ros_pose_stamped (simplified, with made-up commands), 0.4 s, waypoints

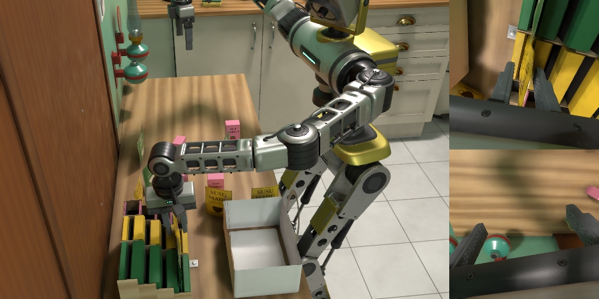R 380 -350 308, 0 0 -100, 0 100 0, 110. L 574 271 104, -7 2 -100, 97 -22 -8, 27. Base. Camera 732 1103 949, -26 -77 -59, -95 32 0
right_pose: {position: {x: 0.3800, y: -0.3496, z: 0.3078}, orientation: {x: 0.000, y: -1.000, z: 0.001, w: 0.001}}
right_gripper: {position: 0.1100}
left_pose: {position: {x: 0.5745, y: 0.2709, z: 0.1041}, orientation: {x: -0.780, y: -0.624, z: 0.023, w: 0.030}}
left_gripper: {position: 0.0269}
base: {forward: 0.0000, left: 0.0000, turn_left: 0.000}

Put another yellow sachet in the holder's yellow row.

left_pose: {position: {x: 0.5741, y: 0.2700, z: 0.1386}, orientation: {x: -0.791, y: -0.611, z: 0.022, w: 0.031}}
base: {forward: -0.0002, left: 0.0000, turn_left: 0.000}
